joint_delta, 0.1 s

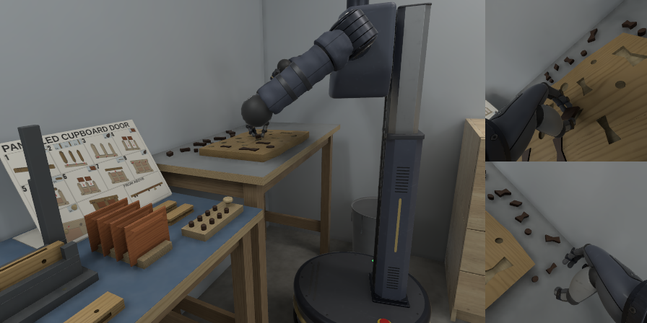R joints 83 88 -94 121 59 -51 44, 470 -386 972, 0 0 -100, 100 0 0, 50, tips 15 14 124, 23 80 125, 6 79 125, -10 40 66, -21 39 60. L joints 53 15 -84 117 16 -95 77, 421 -56 894, 5 -1 -100, -97 23 -5, 20, tips 17 -29 124, 24 -64 125, 7 -64 125, -10 -43 56, -22 -42 51. Torso joints 724. Base. Camera 92 1173 1133, 30 -91 -27, -95 -30 -5

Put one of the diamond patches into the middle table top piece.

Rt500501500i500500500m500500500r500500501l500500500 L501502500500502504496485t500489497i499506499m499505499r500500500l501501501 B500500500
